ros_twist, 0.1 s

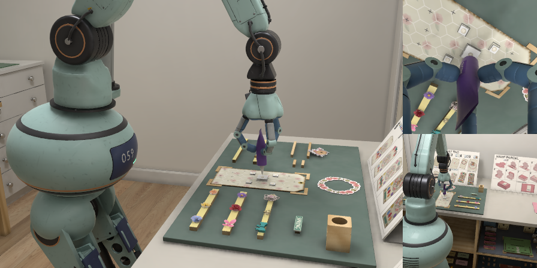R 436 12 83, 0 0 -100, 100 1 0, 20, tips 0 -21 132, 16 9 132, -14 7 133. Base. Camera 588 -985 446, -28 91 -30, 96 28 -2

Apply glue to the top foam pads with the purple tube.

twist: {linear: {x: 0.028, y: -0.036, z: 0.059}, angular: {x: 0.00, y: 0.00, z: 0.00}}
gripper: {position: 0.006}
thumb: {thumb_x: 0.000, thumb_y: 0.000, thumb_z: 0.000}
index: {index_x: 0.000, index_y: 0.000, index_z: 0.000}
middle: {middle_x: 0.000, middle_y: 0.000, middle_z: 0.000}
cmd_vel: {linear: {x: 0.000, y: 0.000}, angular: {z: 0.00}}
